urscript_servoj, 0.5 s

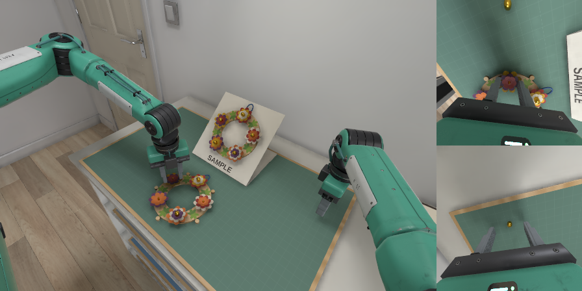R joints 83 32 -92 64 -93 82 -60, 744 -263 49, 0 0 -100, -100 -4 0, 64. L joints 90 36 -106 114 84 -75 -35, 495 119 43, -1 0 -100, 91 -41 -1, 38. Torso joints 613. Base. Camera 266 -315 574, 53 54 -65, 72 -70 1
servoj([1.4507, 0.5525, -1.6042, 1.1143, -1.6232, 1.4341, -1.0404]) # right
rq_move(107) # right
servoj([1.5755, 0.6202, -1.8515, 1.9924, 1.4599, -1.3161, -0.6100]) # left
rq_move(167) # left
set_torso([0.613])
set_base([0.000, 0.000, 0.0000])

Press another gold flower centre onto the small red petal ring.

servoj([1.4510, 0.5523, -1.6043, 1.1149, -1.6234, 1.4345, -1.0395]) # right
servoj([1.6079, 0.7164, -1.8363, 2.0144, 1.4874, -1.3415, -0.6712]) # left
set_base([0.000, 0.000, 0.0002])
